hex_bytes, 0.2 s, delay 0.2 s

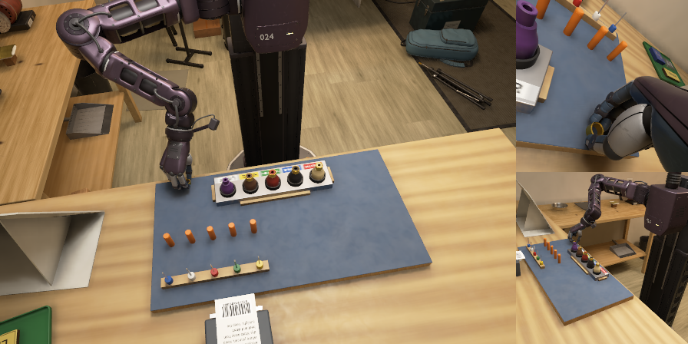R -222 681 476, 0 100 -2, -28 -2 -96, 11, tips 13 27 104, 20 50 105, 5 51 105, -8 34 53, -17 33 48. Base. Camera 719, -5 81 59, 100 6 0

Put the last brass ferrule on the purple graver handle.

91A8156B67F47EF7D4FFF8008008008008008008008008008017FF7EF7FA8017E9800800800
